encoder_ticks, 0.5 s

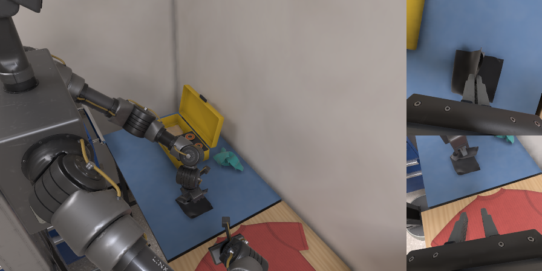R joints 40 61 -76 103 -32 -4 30, 434 -278 155, 23 57 -79, 97 -16 17, 29. L joints 48 -8 -82 52 -69 -60 137, 492 3 68, 27 21 -94, 1 -98 -22, 2. Torso joints 930. Base. Camera 88 -672 1072, 41 64 -65, 85 -52 3
2498,2739,1178,3224,1679,2003,2384,29,2597,1955,1114,2634,1265,1365,3607,2,930,0,0,2048

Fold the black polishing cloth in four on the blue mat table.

2498,2739,1178,3225,1679,2003,2385,29,2482,1982,1328,2694,1386,1168,3344,0,930,0,0,2048
